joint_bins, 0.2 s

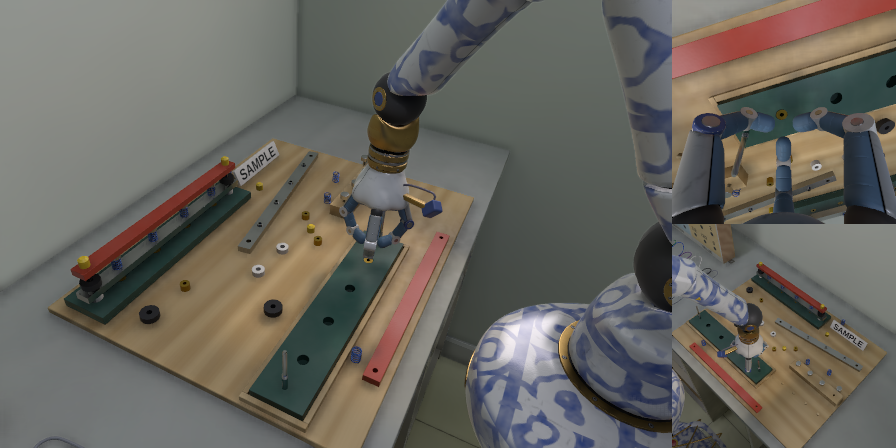R joints 11 26 -9 120 18 38 -79, 434 -97 56, 1 12 -99, 70 71 9, 23, tips 0 -20 132, 17 10 133, -17 9 133. Torso joints 545. Base. Camera 246 485 564, 32 -73 -61, -89 -44 6

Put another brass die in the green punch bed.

122 116 122 116 119 149 144 41 128 128 128 128 128 128 128 128 128 128 128 128 128
